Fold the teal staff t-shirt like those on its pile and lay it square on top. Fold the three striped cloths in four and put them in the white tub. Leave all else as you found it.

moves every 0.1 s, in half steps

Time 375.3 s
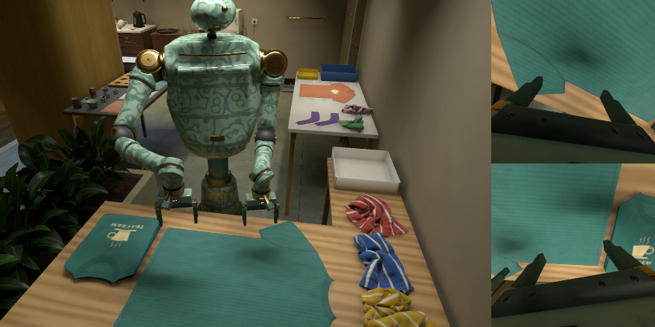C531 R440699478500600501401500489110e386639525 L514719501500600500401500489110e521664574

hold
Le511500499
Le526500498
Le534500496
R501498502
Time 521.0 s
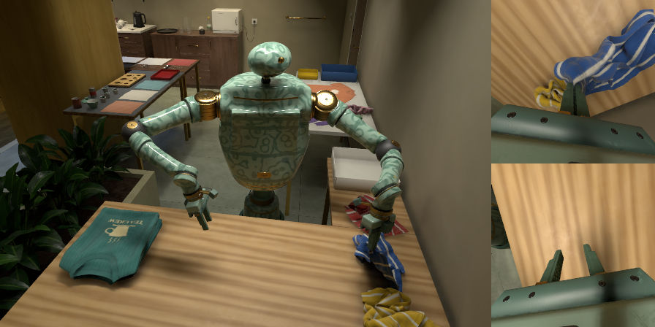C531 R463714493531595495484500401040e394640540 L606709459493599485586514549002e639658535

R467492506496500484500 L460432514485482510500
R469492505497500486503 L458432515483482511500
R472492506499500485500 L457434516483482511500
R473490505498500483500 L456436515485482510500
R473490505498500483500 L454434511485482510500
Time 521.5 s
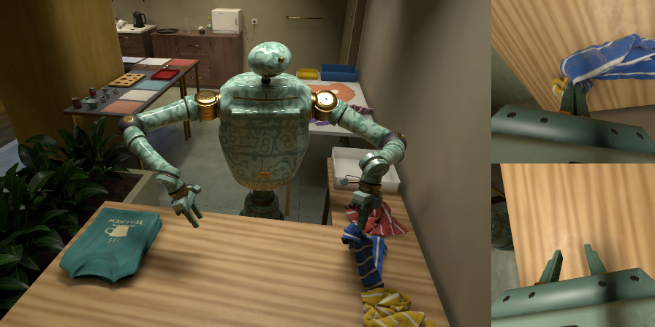C531 R455711494545589493484500401043e388638551 L595692464488594468575530559002e644652539

R473490505498500483505 L455434508485482510500
R475488504498500483500 L455436506486484512500
R477488503498500483503 L454438504487486514500
R478488505498500483500 L454438504488486516500
R478486505498500483503 L453440505488488516500
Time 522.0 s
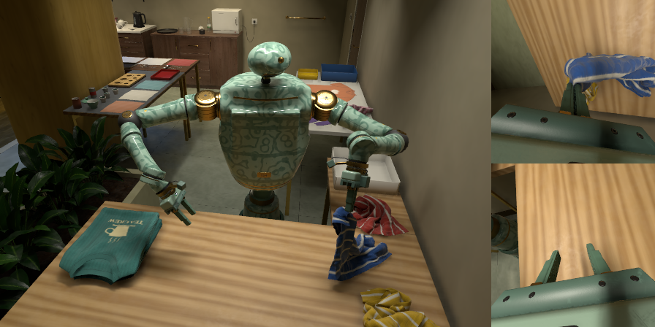C531 R448708495558581491484500401051e385637560 L583674465483588455561545565002e643648536

R480486506498500483500 L451438506488488516500
R482484505498500483503 L448438505488488516500
R482484505498500483500 L448440505488488516500
R483484502498500483503 L448442505488488516500
R486484503498500483500 L446440506488486516500
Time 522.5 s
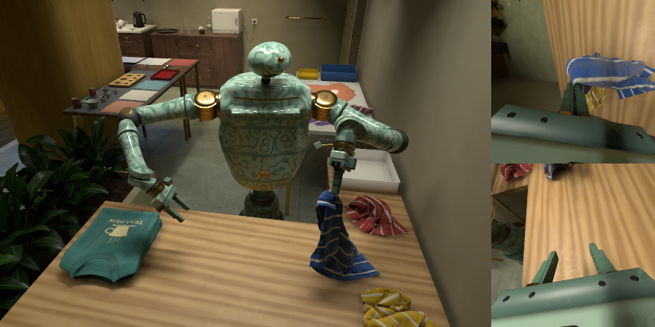C531 R443704496570570489484500401060e383636565 L569658467477579443546560565002e640645529

R488484502498500483500 L445440507488486516500
R494490501 L445442507488488516500
R498496501498500496500 L445444507488488516500
L446444506488486516500
L445444507488488516500
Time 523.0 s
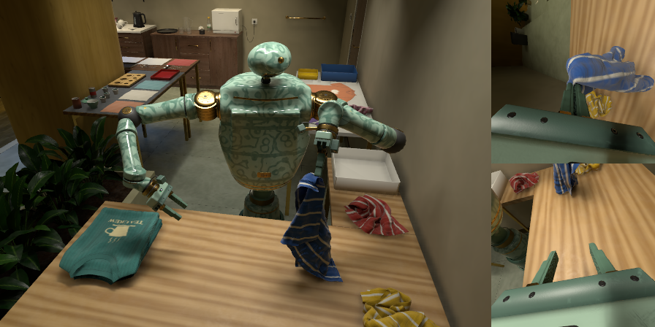C531 R441702496576564487484500401060e383636566 L554643468475569432528573563002e631638519

L443444508486490516500e455478463
L442446506486492516500
L441448504486492516500
L441448504486492516500
L438448506484494517500
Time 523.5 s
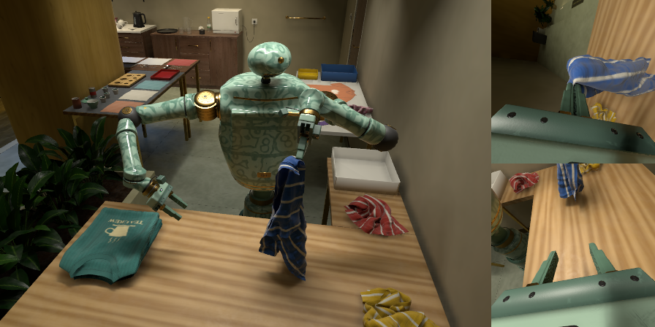C531 R441702496576564488484500401060e383636566 L538628470472556422511583555002e618631509

L438450506483494516500
L437452504485494515500
L441454504488494516500e440480477
L462472505492498511500
L488490502496500505500
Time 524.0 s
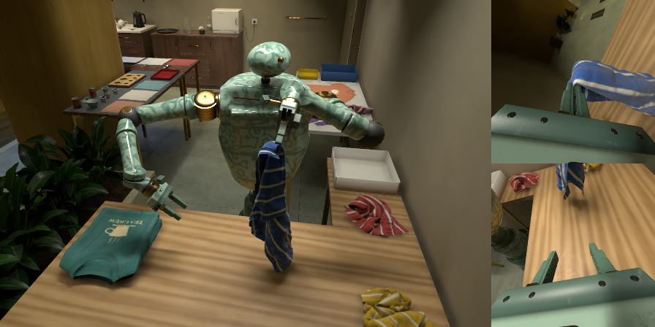C531 R441702496576564488484500401060e383636566 L523617471470543415498589545002e604625503

hold
hold
hold
hold
hold
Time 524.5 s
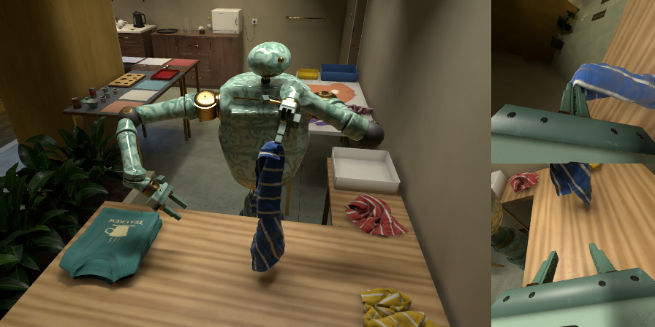C531 R441702496576564488484500401060e383636566 L523617471469542415498589545002e604625503

hold
hold
hold
hold
hold
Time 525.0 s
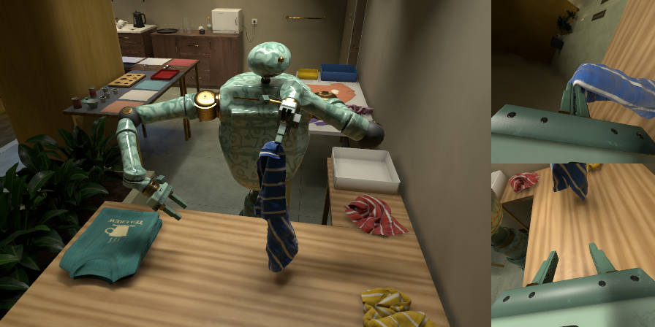C531 R441702496576564488484500401060e383636566 L523617471470542415498589545002e604625503

hold
hold
hold
hold
hold
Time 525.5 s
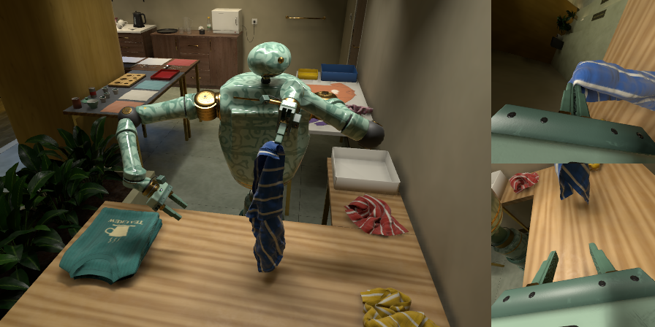C531 R441702496576564488484500401060e383636566 L523617471470542415498589545002e604625503

hold
hold
hold
hold
hold
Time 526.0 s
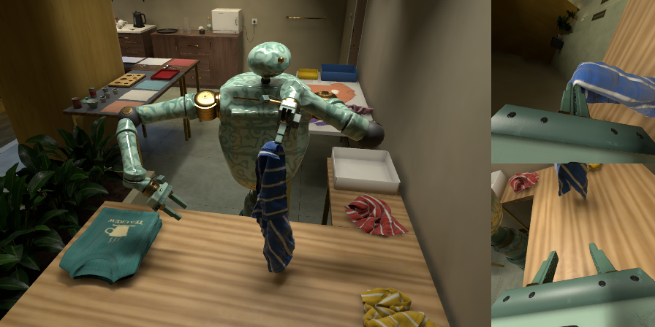C531 R441702496576564488484500401060e383636566 L523617471470542415498589545002e604625503

hold
hold
hold
hold
hold
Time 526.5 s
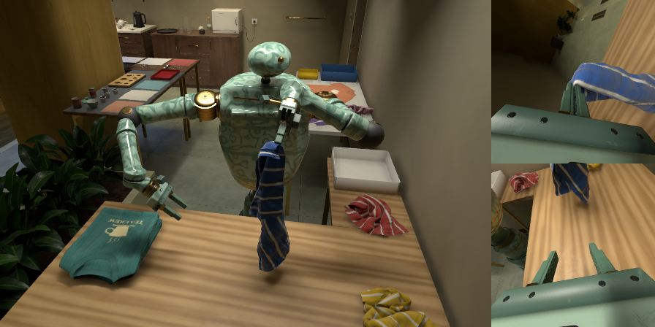C531 R441702496576564488484500401060e383636566 L523617471470542415498589545002e604625503

hold
hold
hold
hold
hold
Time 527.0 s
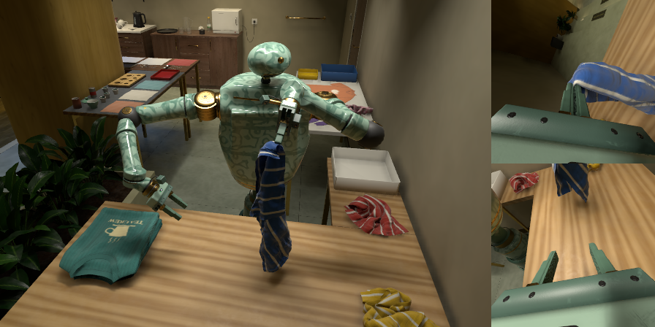C531 R441702496576564488484500401060e383636566 L523617471470542415498589545002e604625503

hold
hold
hold
hold
hold
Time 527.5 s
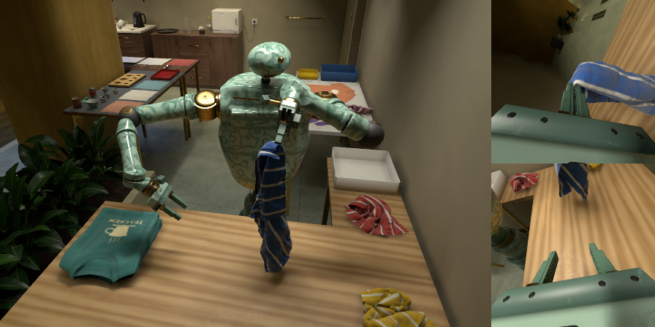C531 R441702496576564488484500401060e383636566 L523617471470542415498589545002e604625503

hold
hold
hold
hold
hold
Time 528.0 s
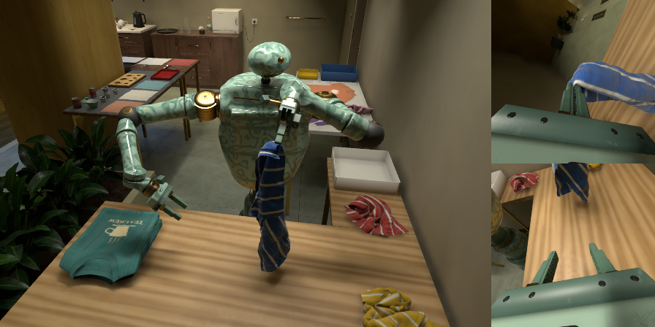C531 R441702496576564488484500401060e383636566 L523617471470542415498589545002e604625503

hold
hold
hold
hold
hold
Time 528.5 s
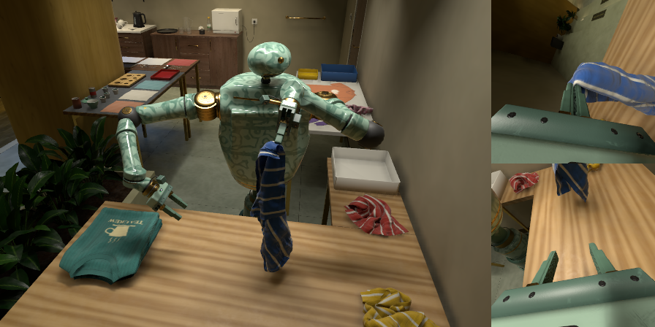C531 R441702496576564488484500401060e383636566 L523617471470542415498589545002e604625503

hold
hold
hold
hold
hold
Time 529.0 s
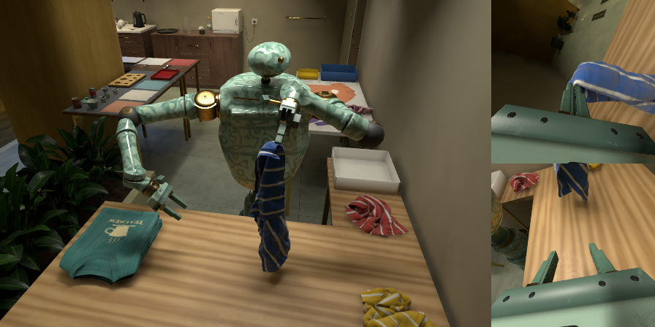C531 R441702496576564488484500401060e383636566 L523617471470542415498589545002e604625503

R537504510498510492497
R574508519493522483496
R586508522492526481500 L501498502
R584508521491526480500
R576508516492524481500
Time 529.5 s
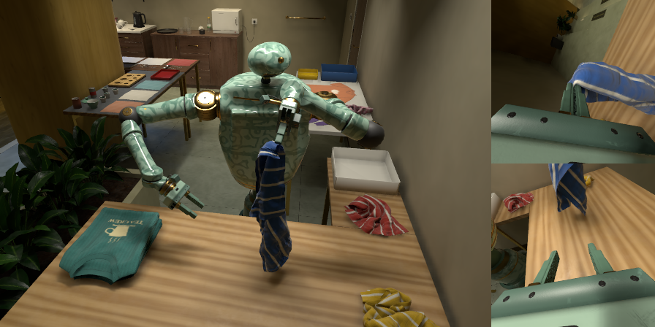C531 R458704500580553471467498406056e383637569 L523617471470542415498589545002e604625503

R567508512493522483500
R559508509494520485495
R549508508495516487500
R544508506496516488500
R543508504496516488500
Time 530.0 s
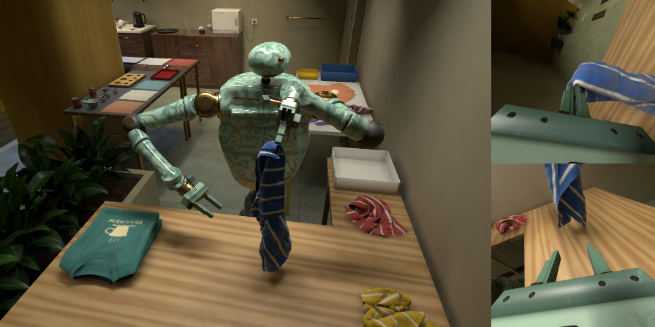C531 R473707502579541455451499413051e385647570 L523617471469542415498589545002e604625503

R554510503492518486500
R564514502490524485500
R568516500487528484497
R569516497487528484500e576620561
R563516496487528484500e590610563
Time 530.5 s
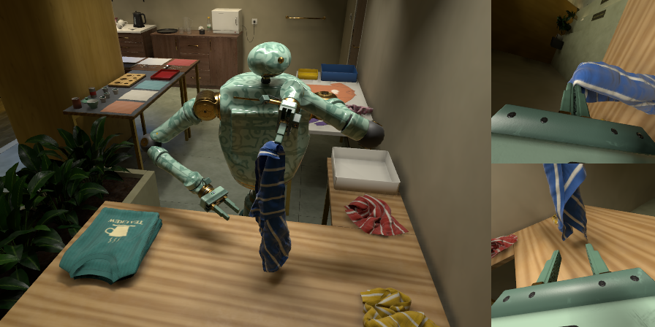C531 R490711502572525436434499425048e398676582 L523617471470542415498589545002e604625503

R565516495485528485500e613606576
R562518494485526485500e638598589
R558518494486524487500e658578592
R537514496494518492500
R515504499
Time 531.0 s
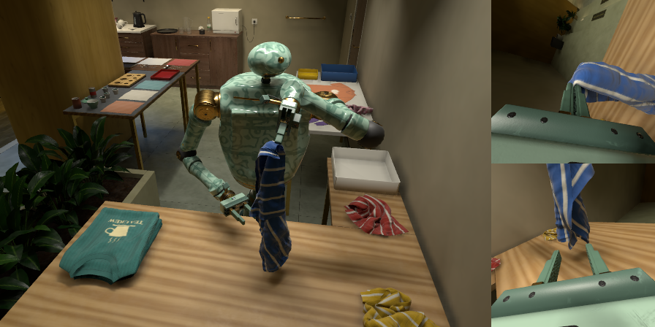C531 R505715500558509419419500442048e431697602 L523617471470542414498589545002e604625503

hold
R500500500
hold
hold
hold
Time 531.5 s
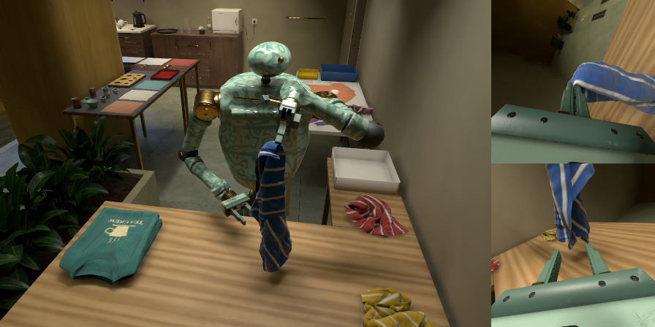C531 R505715500558509419419500442048e431698602 L523617471470542415498589545002e604625503

hold
hold
hold
hold
hold
hold
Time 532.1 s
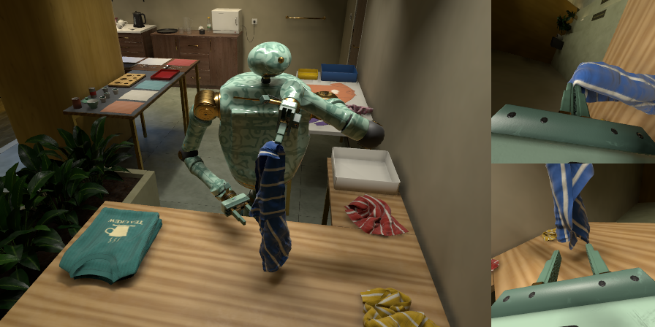C531 R505715500558509419419500442048e431698602 L523617471470542415498589545002e604625503

R516500483497500499500
R530500463496500497500
R537502455496500497500
R535502456496500497500
R535502456496500497500
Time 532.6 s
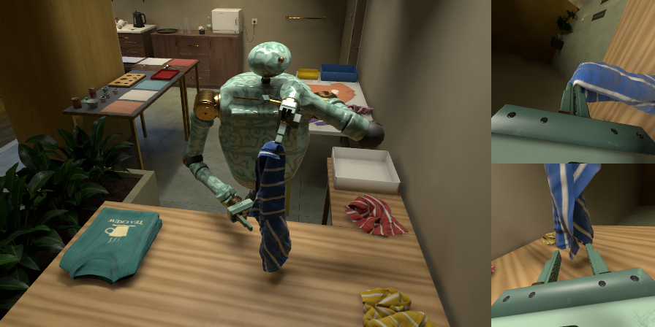C531 R512716491558506419419500442048e439702594 L523617471470542415498589545002e604625503

R533502460496500497500
R521500475
R507500492
hold
R499500503500500500460
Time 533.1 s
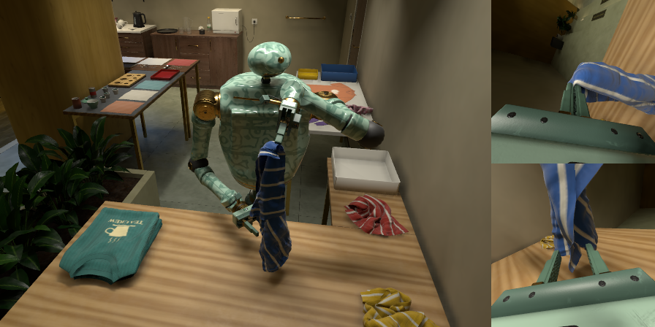C531 R517716485558504419419500442048e444704589 L523617471469542415498589545002e604625503

R501498502500500500460
R500498500500500500460
hold
hold
hold
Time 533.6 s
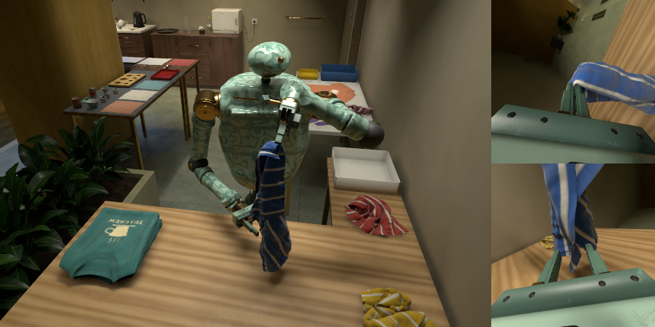C531 R517716485558503419419500442033e444704589 L523617471470542415498589545002e604625503

R501500502500500500467
hold
hold
hold
hold
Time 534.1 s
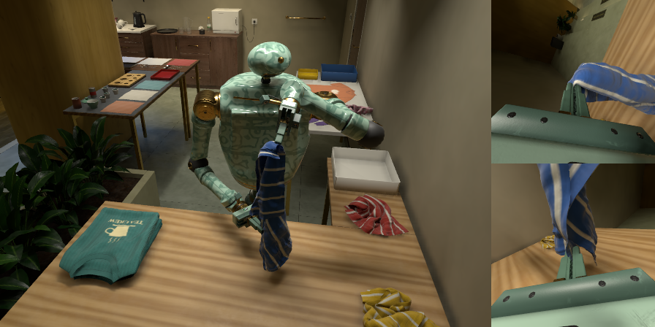C531 R517716486558503419419500442002e444704589 L523617471470542415498589545002e604625503

hold
hold
hold
hold
hold
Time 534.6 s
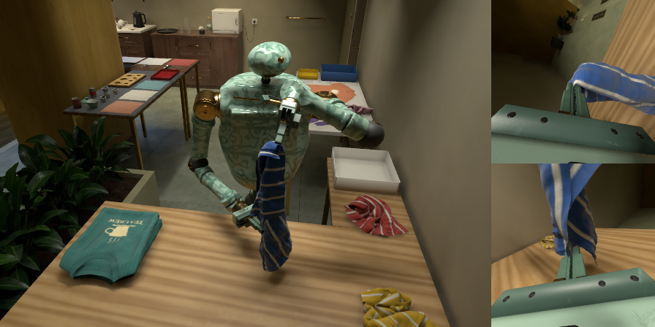C531 R517716486558503419419500442002e444704589 L523617471470542415498589545002e604625503

hold
hold
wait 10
Re507500505
R499490498e531502520 L500500500
R485478492501498502500e588504550 L504506495
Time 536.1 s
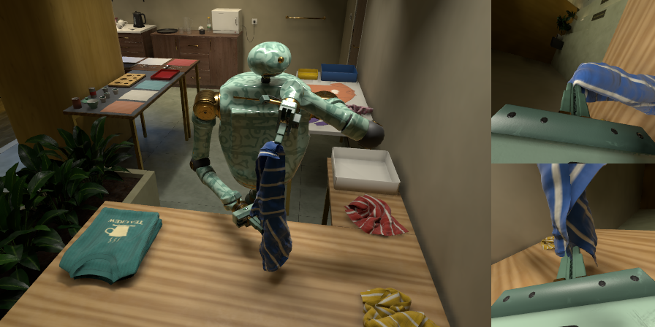C531 R517714485559502419419500441002e446704591 L523617470470542415498589545002e604625503

R466474487508500507500e598502552 L509512491502502499500
R453478484516502509500 L512516489504502498500
R448462478514502509500 L510520485503502496500
R442456477515502510500 L510522481503504496500
R445456477515500510500 L512522480503504496500
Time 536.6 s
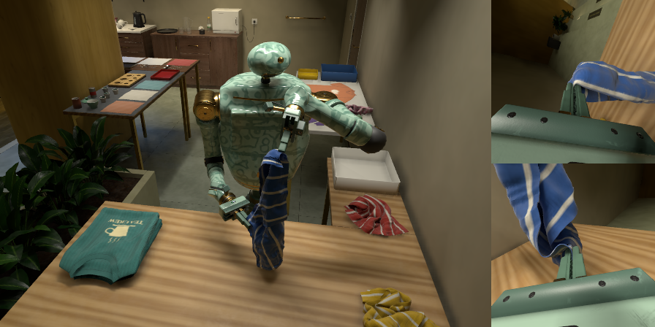C531 R503705480557517420419500442002e463705596 L526623466468545417501588547002e607630504

R450458479513500511500 L515522481504504498500
R456464481510500515500 L513522482504504498500
R461468482505496518500e480504458 L513522482503504496500
R466470482498494522500e468504458 L513522482503504496500
R469472485494492526500e459502458 L512522480504502498500
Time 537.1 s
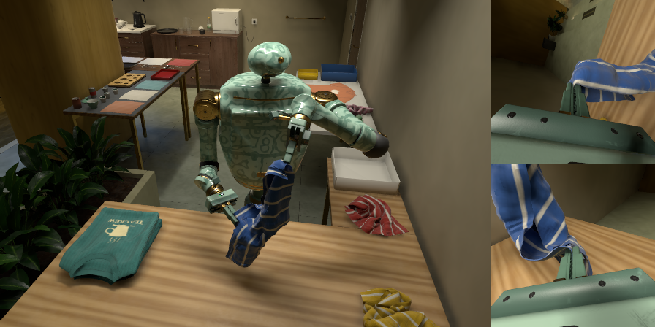C531 R492696475556530423421489439002e457706585 L530629461467549419505587550002e611636507

R472474486492492527500 L512520480504502498500
R472474486492490527500 L512520480503504496500
R475478486494490526500 L513520482504504498500
R476480488494492526500 L512520480504504500500
R478480489492492527500 L512520480505506502500
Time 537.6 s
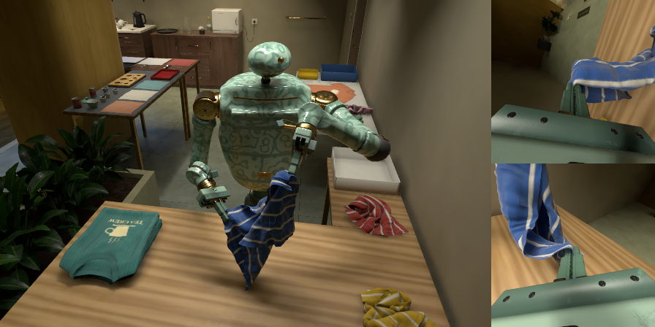C531 R485690471553539425432466435002e445705575 L533635455465552422509585553002e614641509

R478482489492492527500 L512520480505506502500
R478482489492492527500e470488469 L511520478506506503500
R478482489494492526500e471486468 L511520478506504503500
R478482489494492526500e469484467 L509520479506506503500
R477482487494492526500e468484470 L509518479505506502500
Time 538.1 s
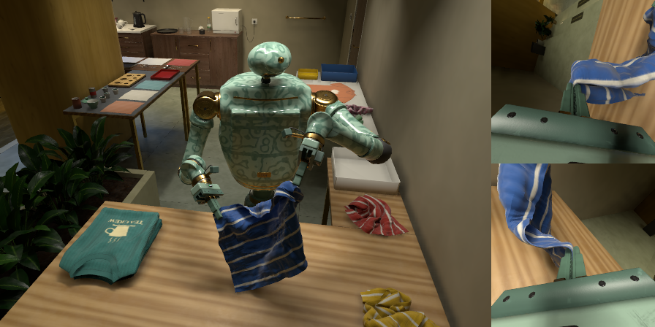C531 R479685468548547426448447433002e436701566 L536640449459556428509581557002e617645511

R477482487492490527500e468482470 L509520479506506503500
R477482487492490527500 L509518479505504504500
R477480487492492527500 L511518478505504504500
R476478485494492526500 L511520478506506503500
R475478484494492526500 L509520479506506503500
